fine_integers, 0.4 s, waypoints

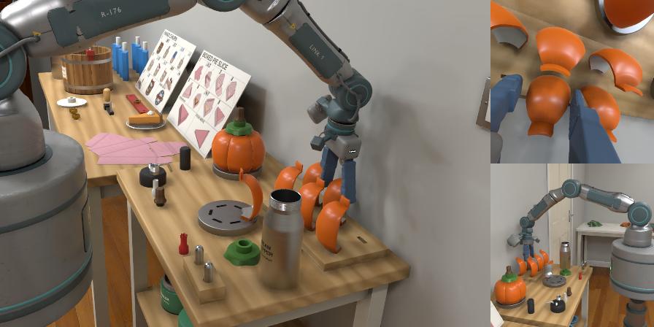R 728 50 103, -1 15 -99, -6 99 15, 77. Base. Camera 129 -902 622, 34 85 -40, 93 -35 5
72824,5038,10319,910,-31236,-2405,7726,0,0,0

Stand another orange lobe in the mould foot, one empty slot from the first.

72800,4818,9832,905,-31251,-2403,7727,-2,-25,-1
